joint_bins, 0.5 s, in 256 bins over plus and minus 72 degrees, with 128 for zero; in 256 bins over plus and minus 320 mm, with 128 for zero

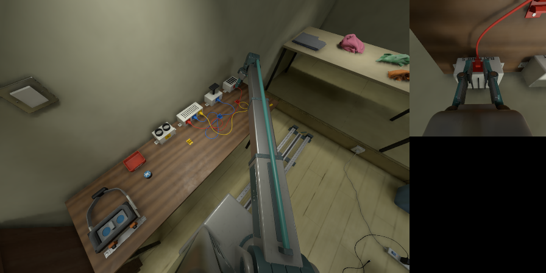R joints -38 90 273 273 11 -81 -53, 842 678 63, 0 25 -97, -100 0 0, 22. Torso joints 593. Base. Camera 4 219 768, 37 37 -85, 70 -71 0

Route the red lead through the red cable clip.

128 130 121 121 125 112 70 50 128 128 128 128
